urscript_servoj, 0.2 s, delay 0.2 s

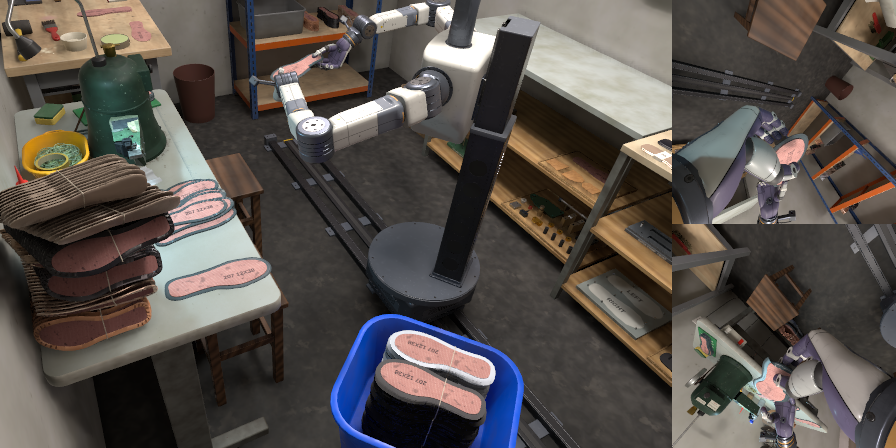R joints 92 59 -96 114 -94 31 -7, 585 -99 922, 50 87 2, 14 -6 -99, 0, tips 15 36 124, 21 51 126, 5 50 125, -12 48 121, -28 49 109. L joints 73 58 -77 108 -89 31 -19, 610 105 917, 50 -86 12, -16 5 99, 47, tips 15 -16 124, 21 -78 125, 4 -78 125, -12 -78 122, -27 -81 109. Torso joints 544. Base. Camera -268 1540 1706, 30 -70 -65, -89 -45 6
servoj([1.6016, 1.0245, -1.6825, 1.9948, -1.6440, 0.5389, -0.1187]) # right
rq_move(255) # right
set_thumb([0.015, 0.036, 0.124]) # right
set_index([0.021, 0.051, 0.126]) # right
set_middle([0.005, 0.050, 0.125]) # right
set_ring([-0.012, 0.048, 0.121]) # right
set_little([-0.028, 0.049, 0.109]) # right
servoj([1.2796, 1.0058, -1.3519, 1.8902, -1.5495, 0.5483, -0.3312]) # left
rq_move(131) # left
set_thumb([0.015, -0.016, 0.124]) # left
set_index([0.021, -0.078, 0.125]) # left
set_middle([0.004, -0.078, 0.125]) # left
set_ring([-0.012, -0.078, 0.122]) # left
set_little([-0.027, -0.081, 0.109]) # left
set_torso([0.544])
set_base([0.000, 0.000, 0.0000])

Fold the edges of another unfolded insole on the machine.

servoj([1.5900, 1.0164, -1.6695, 1.9748, -1.5443, 0.5432, -0.2432]) # right
set_thumb([0.016, 0.050, 0.119]) # right
set_index([0.020, 0.042, 0.122]) # right
set_middle([0.004, 0.047, 0.123]) # right
set_ring([-0.012, 0.046, 0.121]) # right
set_little([-0.028, 0.048, 0.109]) # right
servoj([1.1932, 1.1848, -1.2946, 1.9599, -1.3442, 0.5468, -0.5735]) # left
rq_move(130) # left
set_thumb([0.015, -0.015, 0.124]) # left
set_middle([0.004, -0.077, 0.126]) # left
set_ring([-0.013, -0.078, 0.122]) # left
set_base([0.000, 0.000, 0.0001])
